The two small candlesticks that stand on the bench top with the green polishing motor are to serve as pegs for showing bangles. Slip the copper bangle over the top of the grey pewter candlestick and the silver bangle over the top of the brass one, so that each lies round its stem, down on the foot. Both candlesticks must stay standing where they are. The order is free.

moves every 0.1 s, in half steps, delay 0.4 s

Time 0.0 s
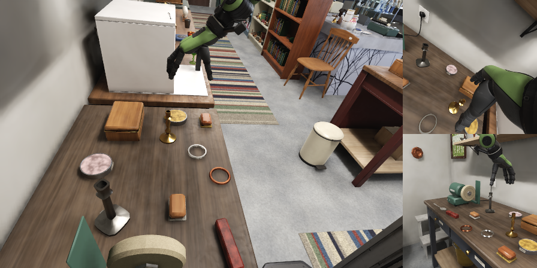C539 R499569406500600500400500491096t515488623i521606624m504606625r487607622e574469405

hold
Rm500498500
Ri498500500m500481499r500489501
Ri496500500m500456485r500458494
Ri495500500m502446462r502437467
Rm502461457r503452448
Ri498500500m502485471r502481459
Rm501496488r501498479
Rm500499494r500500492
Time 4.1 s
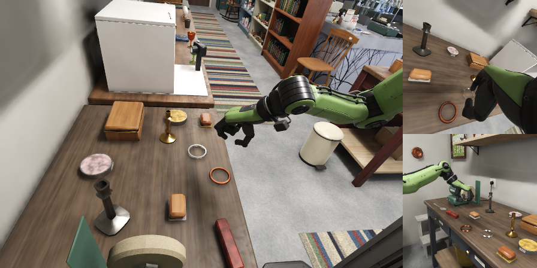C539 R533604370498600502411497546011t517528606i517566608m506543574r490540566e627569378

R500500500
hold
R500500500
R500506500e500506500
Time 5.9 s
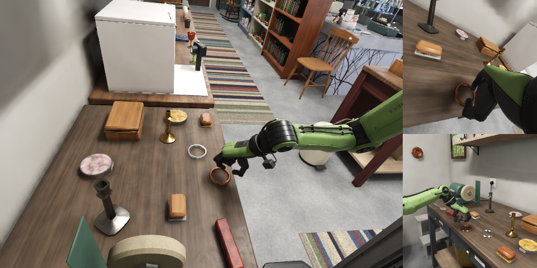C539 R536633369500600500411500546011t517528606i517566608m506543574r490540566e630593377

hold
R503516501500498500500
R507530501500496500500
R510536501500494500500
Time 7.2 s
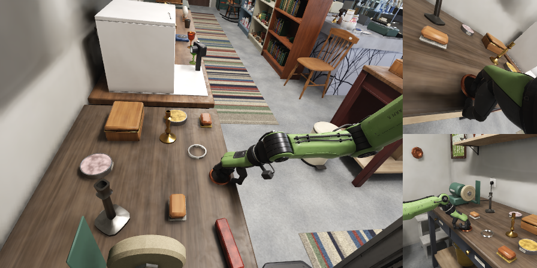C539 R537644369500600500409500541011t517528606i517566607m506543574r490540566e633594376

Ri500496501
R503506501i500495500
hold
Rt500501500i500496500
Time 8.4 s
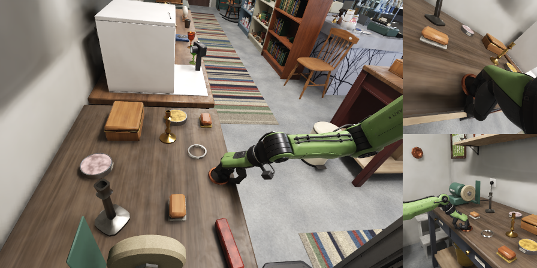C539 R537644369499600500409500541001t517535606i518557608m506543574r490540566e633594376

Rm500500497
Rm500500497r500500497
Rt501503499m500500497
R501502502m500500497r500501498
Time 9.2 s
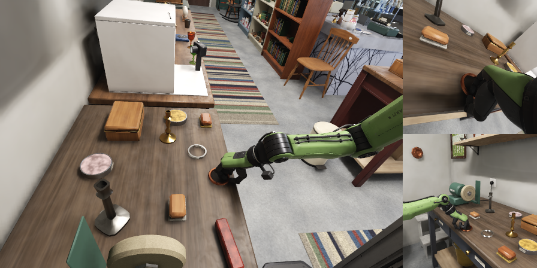C539 R537644369500600500409500541000t518535606i519556607m506543566r490541559e633595376

R484424483504496507500t500501500m500501500
R483412477506494508500i500498499m500500502r500500501
R478410467506488508500r500499502
R469420455506484506500m500499502
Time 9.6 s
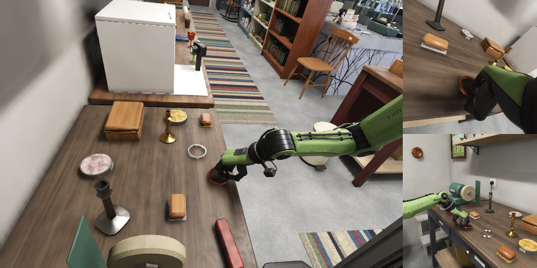C539 R536636368496600501408496539000t518537605i519556608m506544564r490542558e632594377

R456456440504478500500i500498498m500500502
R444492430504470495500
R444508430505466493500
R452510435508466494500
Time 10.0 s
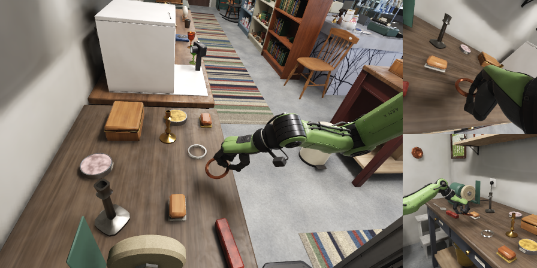C539 R530617361491599505405490531000t518537605i519556608m506544566r490541559e625596374

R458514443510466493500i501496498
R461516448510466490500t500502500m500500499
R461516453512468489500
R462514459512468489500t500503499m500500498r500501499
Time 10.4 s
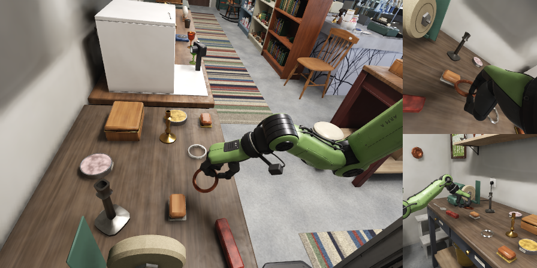C539 R519617347494600508401493508000t518537605i519556608m506544568r490541560e612600357

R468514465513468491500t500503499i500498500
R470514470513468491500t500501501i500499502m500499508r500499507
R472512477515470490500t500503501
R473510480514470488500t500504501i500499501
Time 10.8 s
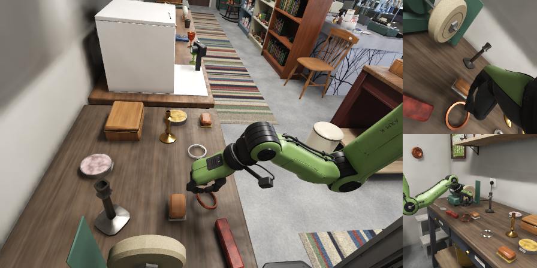C539 R511621338499599516401502483000t518539605i520552606m507544566r490542559e602599345

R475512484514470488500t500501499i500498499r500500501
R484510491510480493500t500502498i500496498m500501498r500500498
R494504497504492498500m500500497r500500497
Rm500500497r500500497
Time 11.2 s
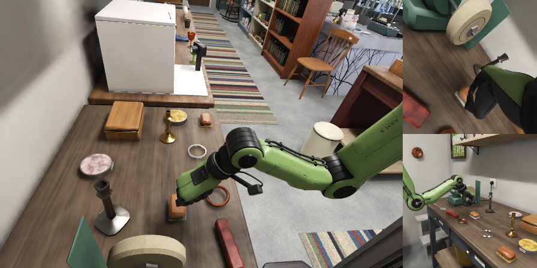C539 R505623333502596526409512462000t517540607i519552609m507543574r490540566e593597340

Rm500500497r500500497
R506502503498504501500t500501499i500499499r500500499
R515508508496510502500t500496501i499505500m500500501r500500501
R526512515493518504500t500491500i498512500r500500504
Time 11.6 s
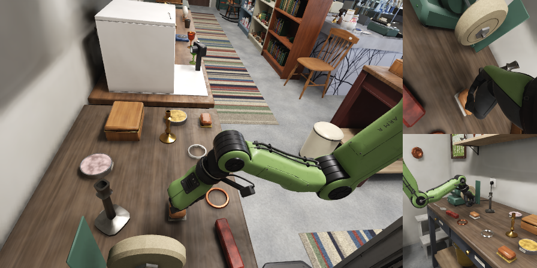C539 R503624332503595531413517454000t517540606i519551608m507543571r490541563e590595338

R538514520491524505500t500489500i498513500m499500502
R545514525489528506500i499509500m499500502
R552516529488534507500m500500502
R553516531486536508500t500499500m500500502
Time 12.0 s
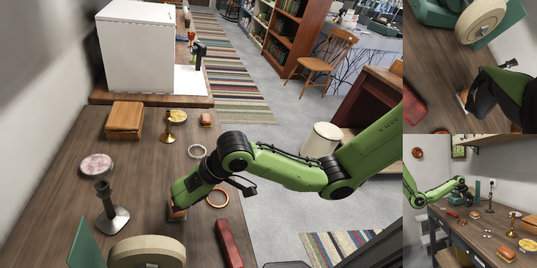C539 R506626334503596528410515460000t517536607i518557608m507543571r490540564e594597340

R554516532486536508500
R556514533485536506500
R556514533485534506500
R550512530485532506500
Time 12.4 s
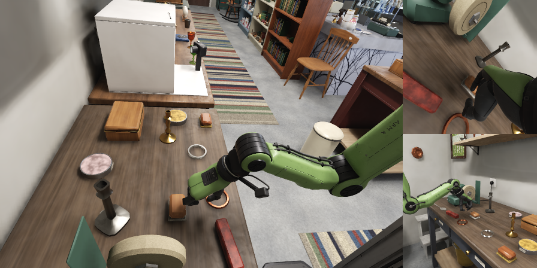C539 R516629339504598518402507481011t517528606i518566608m506543573r490541566e607601346

R544510526488526507500
R534508520491520505500
R524506515494514501500
R515504510496510500500
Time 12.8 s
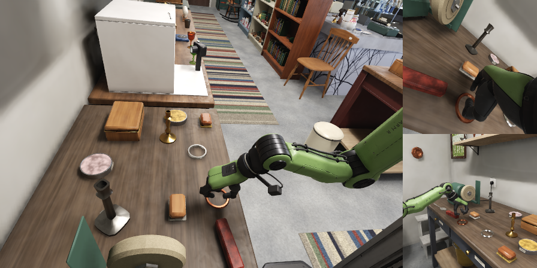C539 R528632345502600506400502506011t517528606i518566608m506543574r490541566e621601355

hold
hold
hold
R501514502
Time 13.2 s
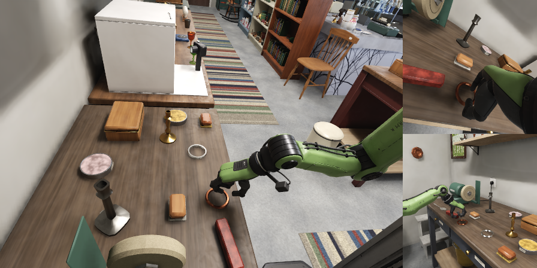C539 R534633349500600500402500518011t517528606i518566608m506543574r490541566e628600360

R505530504
R507536505500498500500
R505530504
R501524502
R500520500500498500500
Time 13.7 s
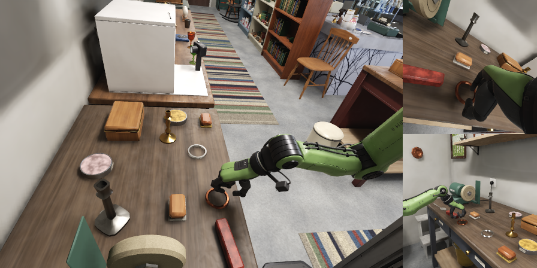C539 R534636349500600500402500519011t517528606i518566608m506543574r490541566e630600360

R500516500
R500512500
hold
hold
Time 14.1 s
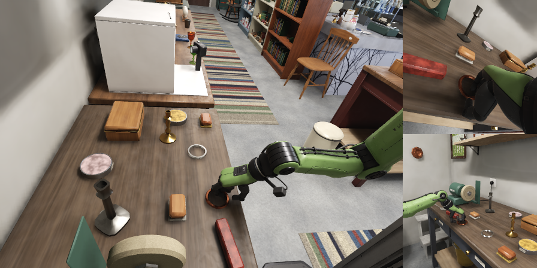C539 R535642350500600500402500518011t517528606i518566608m506543574r490541566e631600360

Rt500504500i500496500
Rt500505500
Ri500495500
Ri500496501
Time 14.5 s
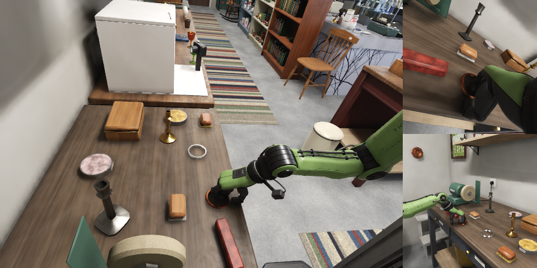C539 R535644350500600500401500517011t517528606i518566607m506543574r490541566e631600360

Rt500501500i500496501
Rt500502500i500495500
Rt500503500i500495500
Rt500503500i500495500
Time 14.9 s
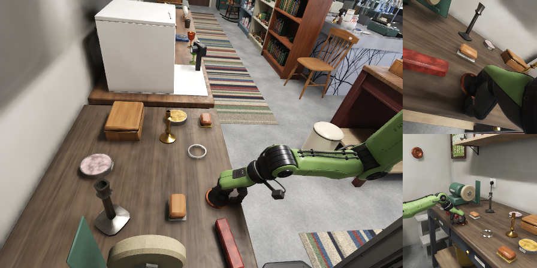C539 R535644350500600500401500517004t517533606i518561608m506543574r490541566e631600360

Rt500503500i500498500
Rt500500499i500498499
Rt501502498i501497498m500500497r500500497
hold
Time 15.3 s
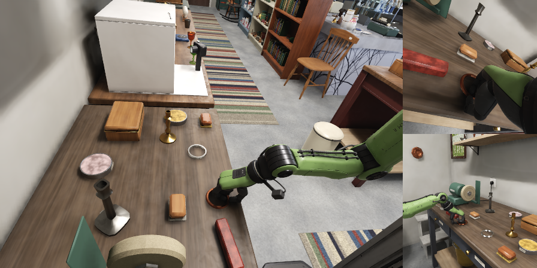C539 R535643350500600500401500517000t517536607i519556608m506543574r490541566e631600360

Rt501503498i501496498m500500497r500500497
Rm500500497r500500497
Rm500500497
Rm500500497r500500497
Rt500503499m500500497r500501497
R500500500
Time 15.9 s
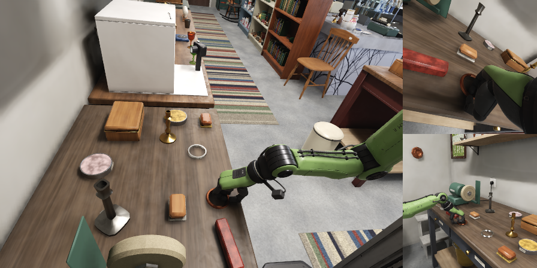C539 R535644350500600500401500517000t518536606i519555607m506543570r490541562e631600360

R500494500m500501498
R499486498501500502500
R494472497502498504500r500501499
R490456494502498504500
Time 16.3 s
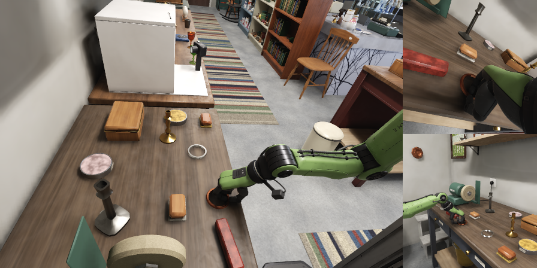C539 R535644350500600500401500517000t518536606i519555607m506543566r490541558e631600360

R488438491501498506500
R490426490502498508500
R489418488502496508500
R485418481504494507500
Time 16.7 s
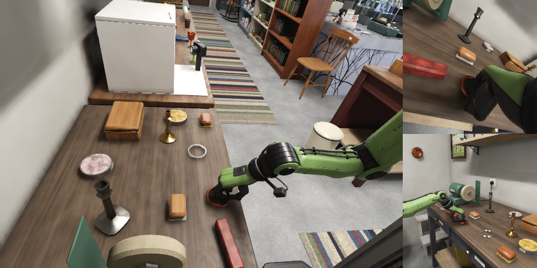C539 R534639349499600500401499516000t518537605i519555607m506544565r490542557e631600360

R472434470504488503500
R455454458504484500500
R447482451505478497500
R448502451509472495500
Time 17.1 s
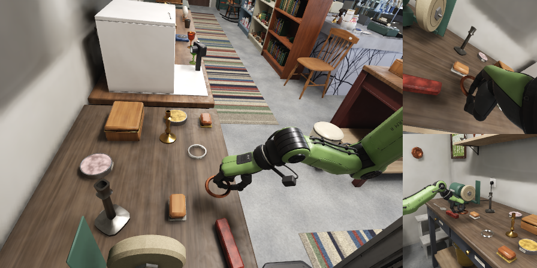C539 R531621346493600502401492513000t518537605i519555607m506544565r490543557e626601359

R452514458511470494500
R456518465511472492500
R460518472513472491500
R463518477513472491500
